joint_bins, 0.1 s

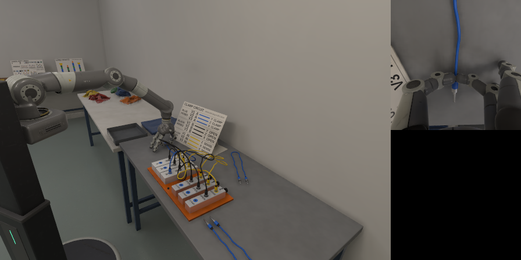R joints 16 85 -21 48 12 61 164, 697 -299 878, -2 2 -100, -79 61 3, 0, tips 0 -13 158, 30 101 174, 0 9 161, -30 100 174. Torso joints 992. Base. Camera -526 -967 1619, 86 32 -41, 36 -93 3

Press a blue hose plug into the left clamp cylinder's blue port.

127 123 127 133 128 129 127 0 128 128 128 128 128 128 128 128 128 128 128 128 128 128 128 128
